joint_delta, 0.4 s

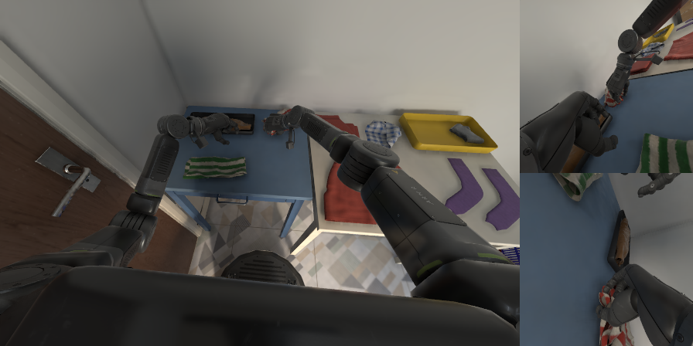R joints 70 1 -81 27 100 -33 -82, 692 -3 787, 48 -7 -87, 17 99 2, 15, tips 15 26 124, 16 68 126, 7 44 74, -10 40 67, -21 39 60. L joints 28 23 -11 95 58 -63 -26, 558 161 882, 23 -31 -92, -72 59 -38, 24, tips 15 -20 124, 15 -74 125, 6 -44 75, -10 -40 66, -21 -39 59. Torso joints 295. Base. Head 5 55. Camera 83 8 1373, 54 5 -84, 9 -100 0

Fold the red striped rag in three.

R498497504493502501492499t500500500i500500500m500500500r500500500l500500500 L500500500500500500500501t500500500i500500500m500500500r500500500l500500500
